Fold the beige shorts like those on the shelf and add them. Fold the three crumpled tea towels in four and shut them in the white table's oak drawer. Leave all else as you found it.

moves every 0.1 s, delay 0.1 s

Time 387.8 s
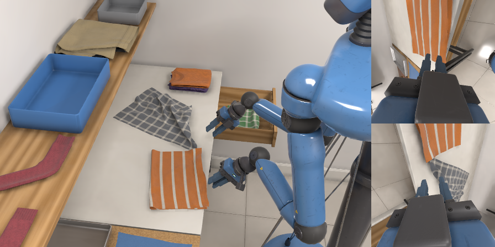C538 R531813633433575500425433500031e641785598 L529813554431571512570570487016e600778474

hold
hold
hold
L500500501
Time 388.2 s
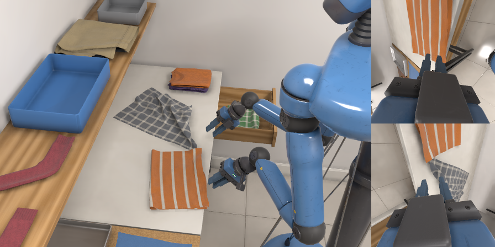C538 R531813633433575500425433500031e641785598 L529813554431571512570570487016e599778473

R498499500500499498500 L498500505500502499500
R496499501500498496504 L497500510499505498497
R493499502501497494500 L495500517499509498500
R490499502501496493507 L492501524499511497500
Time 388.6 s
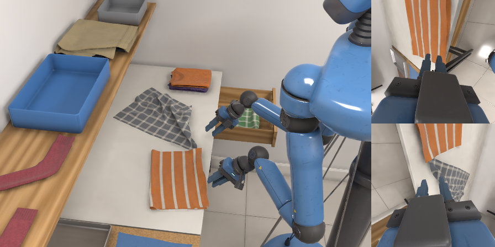C538 R531813633436576499424436499031e639785599 L529813556432572514570569484016e600779475

R489500502501495492500 L491501528498513496497
R489500502501494491510 L490500530498514496496
R488499502501494490500 L489500531498515495500
R488499502501494490503 L489501531498515495500
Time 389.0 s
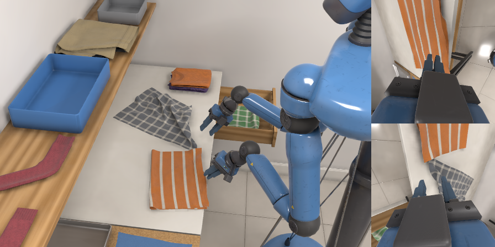C538 R525812634447585496416447491042e626781604 L524813570441577526569564467008e597783488

R489500502501494490500 L489501531498514496500
R489501501501494490504 L489501531498514496500
R489501501502495490500 L489500531498514496500
R489501501502495490500 L488501531498514496503
